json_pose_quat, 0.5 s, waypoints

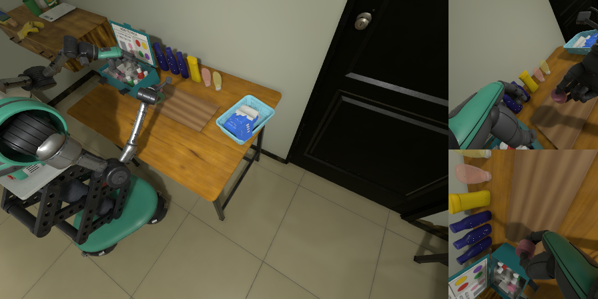R 545 -198 864, 54 84 -7, 20 -21 -96, 27, tips 20 60 114, 24 103 124, 7 101 125, -10 40 66, -22 39 59. L 534 -96 929, 19 -19 -96, -82 50 -27, 57, tips 15 -11 124, 24 -83 126, 7 -83 125, -10 -40 66, -21 -39 60. Base. Camera 47 -903 1528, 43 30 -86, 47 -88 -7
{"right": {"position": [0.545, -0.198, 0.864], "rotation": [0.620, -0.724, 0.104, -0.285], "gripper": 0.027, "thumb": [0.020, 0.060, 0.114], "index": [0.024, 0.103, 0.124], "middle": [0.007, 0.101, 0.125], "ring": [-0.010, 0.040, 0.066], "little": [-0.022, 0.039, 0.059]}, "left": {"position": [0.534, -0.096, 0.929], "rotation": [0.038, -0.482, 0.865, -0.133], "gripper": 0.057, "thumb": [0.015, -0.011, 0.124], "index": [0.024, -0.083, 0.126], "middle": [0.007, -0.083, 0.125], "ring": [-0.010, -0.040, 0.066], "little": [-0.021, -0.039, 0.060]}, "base": [0.000, 0.000, 0.000]}

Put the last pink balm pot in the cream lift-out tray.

{"right": {"position": [0.550, -0.193, 0.855], "gripper": 0.011, "thumb": [0.022, 0.071, 0.106], "index": [0.023, 0.095, 0.126], "middle": [0.007, 0.098, 0.125], "little": [-0.021, 0.039, 0.059]}, "left": {"position": [0.552, -0.165, 0.897], "rotation": [0.040, -0.482, 0.865, -0.136], "gripper": 0.058}}
